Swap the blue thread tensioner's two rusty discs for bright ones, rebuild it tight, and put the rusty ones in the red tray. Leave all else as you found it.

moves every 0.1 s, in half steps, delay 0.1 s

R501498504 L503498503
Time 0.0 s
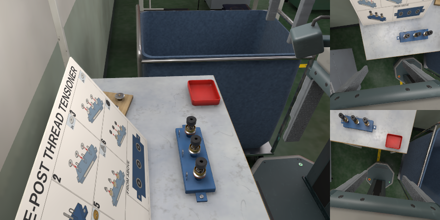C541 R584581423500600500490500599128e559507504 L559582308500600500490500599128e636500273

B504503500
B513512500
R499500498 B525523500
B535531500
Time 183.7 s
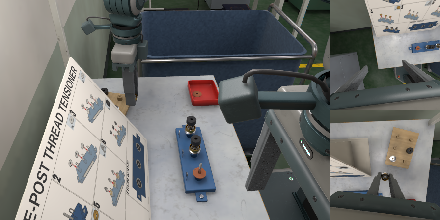C541 R483619395501600500510500599029e524545469 L538582285500600500490500599128e615500250

R434552535499508503500
R462550519
R483544511
R495528504
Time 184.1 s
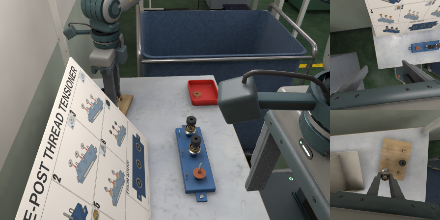C541 R471627402501600500515500599029e523551469 L538582285500600500490500599128e615500250

hold
hold
hold
hold
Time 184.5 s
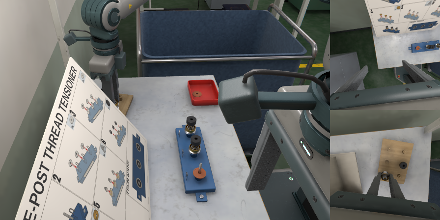C541 R470631402500600500515500599029e523553468 L538582285500600500490500599128e615500250

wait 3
R501502502
R501506502
R501508502
R501508502
R501508502
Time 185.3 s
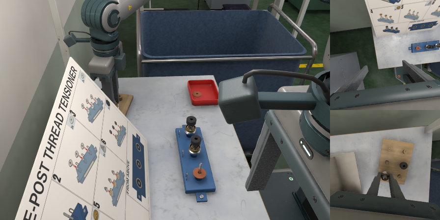C541 R470632402500600500515500599029e523553468 L538582285500600500490500599128e615500250

hold
hold
R503500501
hold
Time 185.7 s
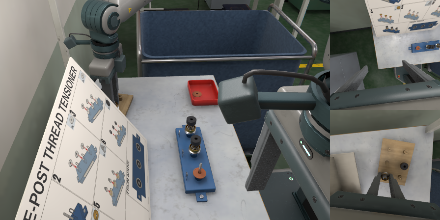C541 R470633402500600500515500599029e523554468 L538582285500600500490500599128e615500250

hold
R503498503500500500511
hold
hold
hold
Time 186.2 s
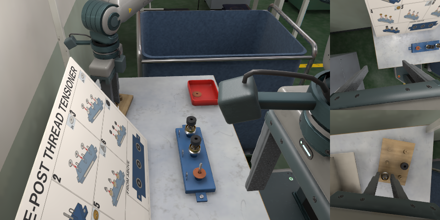C541 R470633402500600500515500599040e523554468 L538582285500600500490500599128e615500250

R501490502
R501476502
R501450502
R503422501
R523412493500498500500e504446499
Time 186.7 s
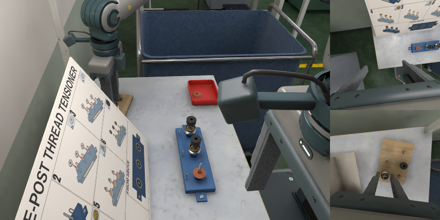C541 R470631402500600500515500599040e523553468 L538582285500600500490500599128e615500250

R563424475500494500500
R598446455500490500500
R622466439500488500500
R628478426500488500500
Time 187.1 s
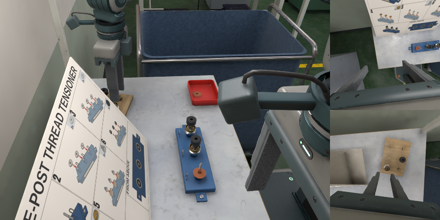C541 R477618398499600500513500599040e524544470 L538582285500600500490500599128e615500250

R626486417499486498500
R623492408501486497500
R619496403501486497500
R616498396499486498500
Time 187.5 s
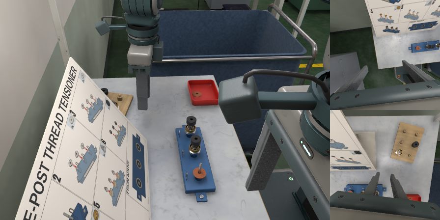C541 R496616385499600500506500600040e524541466 L538582285500600500490500599128e615500250

R610500392499486498500e502494407
R604504388499486498500
R595506382500488500500
R588514379500488500500
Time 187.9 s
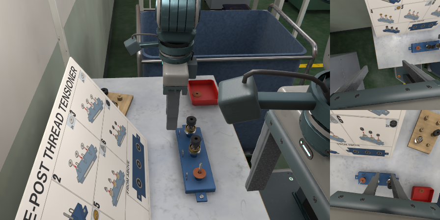C541 R513616368500600500498500600040e524539452 L538582285500600500490500599128e615500250

R578522376498488501500
R561544398497488499500
R539572435
R519584473
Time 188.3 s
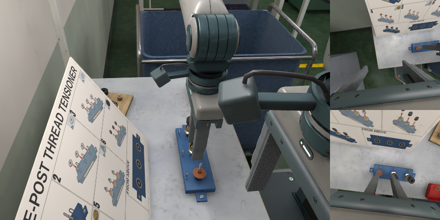C541 R525619348500600500492500600040e526542433 L538582285500600500490500599128e615500250

R506576493
R503552501498500501500
hold
R503510501
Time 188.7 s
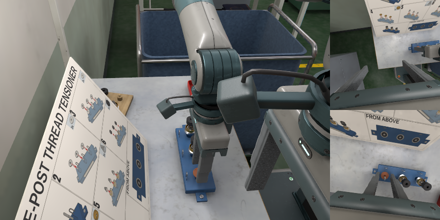C541 R527632344500600500490500599040e526550428 L538582285500600500490500599128e615499250

hold
hold
hold
R501498502500500500460
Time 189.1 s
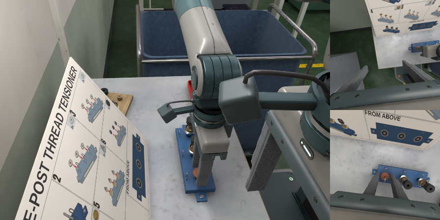C541 R527633344500600500490500599040e526551428 L538582285500600500490500599128e615500250

hold
hold
hold
R503494503
R503480503
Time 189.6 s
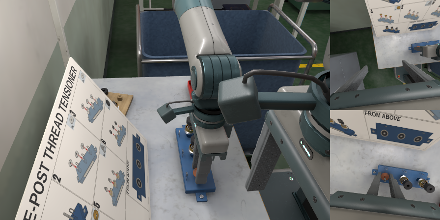C541 R527633344500600500490500599029e526551428 L538582285500600500490500599128e615499250

R503460503
R503430501
R504408509
R509412544e497444540
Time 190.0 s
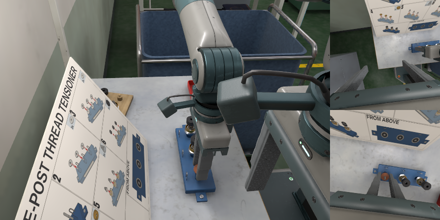C541 R527629344500600500490500599029e526548429 L538582285500600500490500599128e615499250

R516430584e490448577
R520458621e484462612
R523474639
R525488645
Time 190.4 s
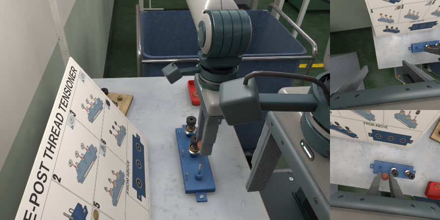C541 R529617354499600499490501599029e525539439 L539582285500600500490500599128e615500250

R528494646
R528500646
R528504646e508498634
R526510647
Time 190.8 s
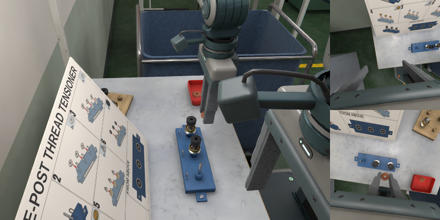C541 R533615376499600499490501599029e525537461 L538582285500600500490500599128e615500250

R526514647
R526518647
R526522647e536514640
R526530642
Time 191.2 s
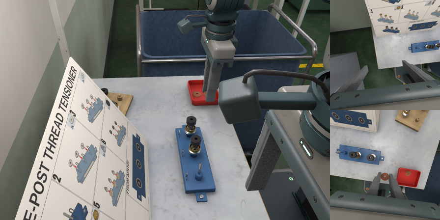C541 R537617399500600499490501599029e528538483 L538582285500600500490500599128e615500250

R525538634
R522548616
R517552592
R513552559
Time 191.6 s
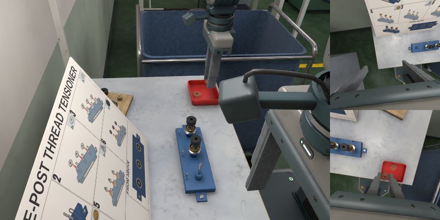C541 R541623420500600499490501599029e535542505 L538582285500600500490500599128e615500250

R508544531
R505528513
R502514506
hold
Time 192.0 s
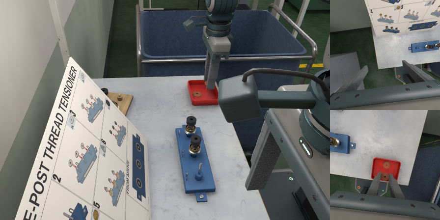C541 R543630428500600500490500599029e538547511 L538582285500600500490500599128e615500250

hold
hold
R504516500
R507534501
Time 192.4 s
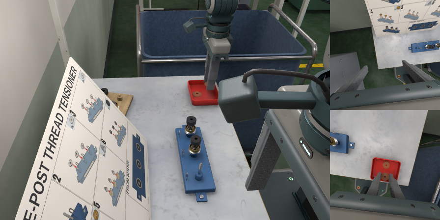C541 R543631428500600500490500599029e538548512 L538582285500600500490500599128e615500250

R507546501e495528493
R505544502
R503530503
hold
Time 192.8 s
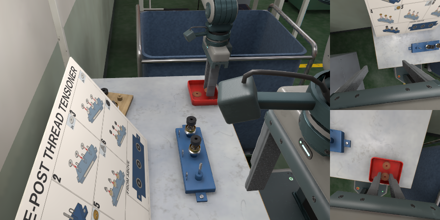C541 R544638428500600500490500599029e538552511 L538582285500600500490500599128e615500250

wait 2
R503500501
hold
R503500501500500500510
R503498501500500500508
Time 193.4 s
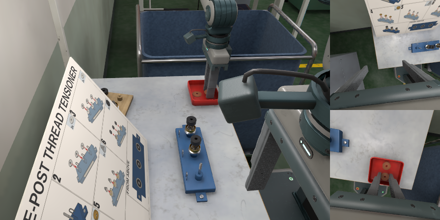C541 R544639428500600500490500599029e538553511 L538582285500600500490500599128e615500250

hold
hold
R501484502
R501458502
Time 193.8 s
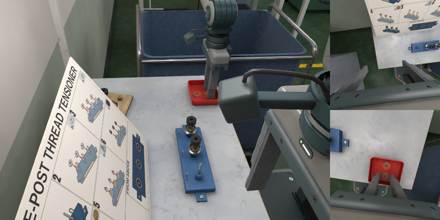C541 R544639428500600500490500599037e538553511 L538582285500600500490500599128e615500250

R485432495500502500500
R457416483500506500500
R421420469500510500500e491448478
R391434459500512500500e483456457
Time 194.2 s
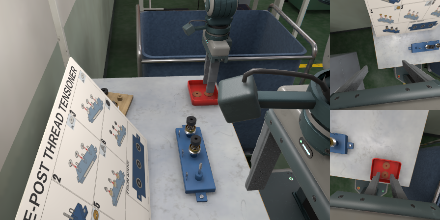C541 R541631428500600500491500600037e538548511 L538582285500600500490500599128e615500250

R374452453500514500500
R364466451501514502500
R361474448499514503500
R361482448499514503500
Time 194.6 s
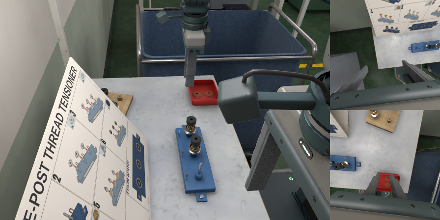C541 R523622421501600500498500600037e535542504 L538582285500600500490500599128e615500250

R361488448499514503500e467504418
R359494448499514503500e466508410
R359498448499512503500e468510403
R359504448499512503500e469518394
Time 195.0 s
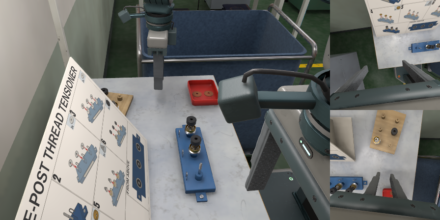C541 R500620413501600500506500600037e530542492 L538582285500600500490500599128e615500250

R367510452499512503500
R382514457500512504500
R409520467500510504500
R441528481
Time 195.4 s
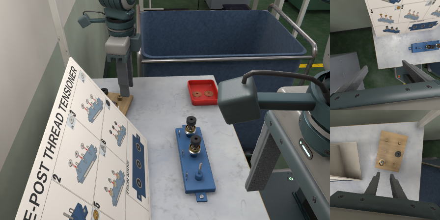C541 R478621405502600500512500599037e525545476 L538582285500600500490500599128e615500250

R468526491
R486518497501502502500
hold
hold
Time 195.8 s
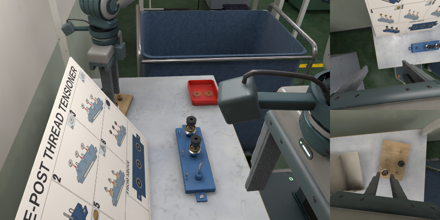C541 R470625402501600500515500599037e524548469 L538582285500600500490500599128e615500250

hold
hold
R501512504
R501526502
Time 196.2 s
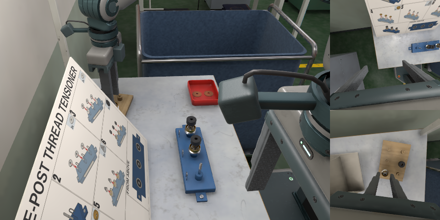C541 R470625402500600500515500599037e524549468 L538582285500600500490500599128e615500250

R501544502
R501554502
R503550501
R503542503
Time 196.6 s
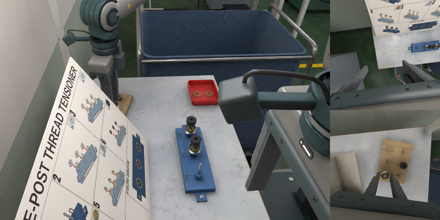C541 R470632402501600500516500599037e523552468 L538582285500600500490500599128e615500250

hold
R501512504
hold
hold
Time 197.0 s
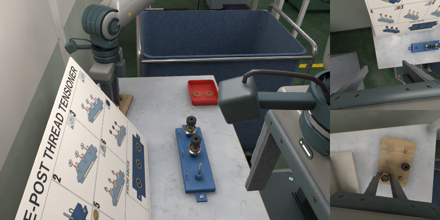C541 R470636402500600500515500599037e523555467 L538582285500600500490500599128e615500250

hold
R503498501
R503498501500500500463
hold
hold
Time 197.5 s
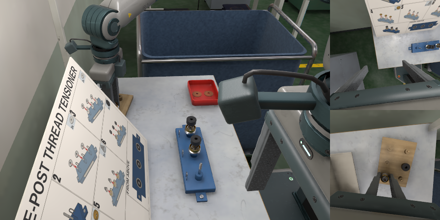C541 R470636402500600500515500599029e523555467 L538582285500600500490500599128e615500250

hold
R503486501
R503466501
R516442496499498503500
R540424486498494501500
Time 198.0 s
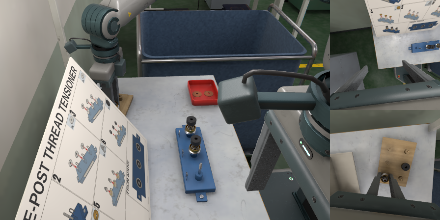C541 R470635402500600500515500599029e523554467 L538582285500600500490500599128e615500250

R570422470500492500500
R597430453500490500500e504448500
R615446437500488500500
R623460425499486498500
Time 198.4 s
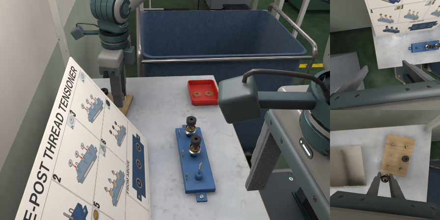C541 R478624397499600500512500599029e524547470 L538582285500600500490500599128e615500250

R624470416499486498500
R622478411501488497500
R618484401499488498500
R614490397499488498500
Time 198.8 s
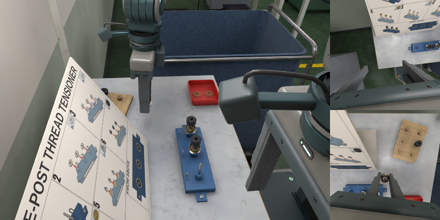C541 R497618384499600500505500600029e524541465 L538582285500600500490500599128e615500250

R607494391499486498500
R601496387499486498500
R593500383500488500500
R584506387500488500500e516500388
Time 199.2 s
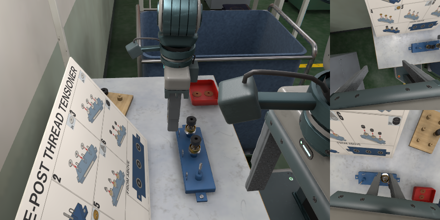C541 R514617367500600500498500600029e524540451 L538582285500600500490500599128e615500250

R569512397498490501500
R553518412498490501500
R535524437
R520528464
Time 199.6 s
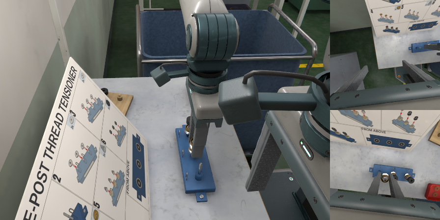C541 R525619349500600500492499600029e526541433 L538582285500600500490500599128e615500250

R509524486
hold
hold
hold
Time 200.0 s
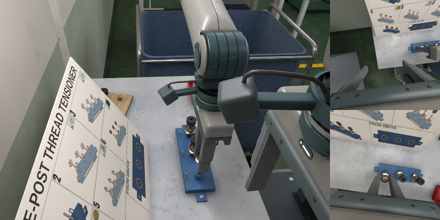C541 R527623344500600500490500600029e527543429 L538582285500600500490500599128e615500250

hold
R501502502
R501506502
R501510504
R501512504
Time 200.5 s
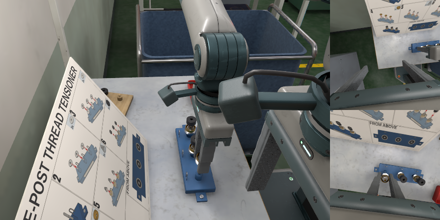C541 R527624344500600500490500600029e527544429 L538582285500600500490500599128e615500250

R503512503
R503512501
R503512501
R503512501
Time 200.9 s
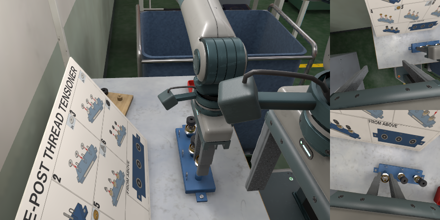C541 R527626344500600500490500600029e527545428 L538582285500600500490500599128e615500250

R503514503
R503514501
R503512501
R503512501
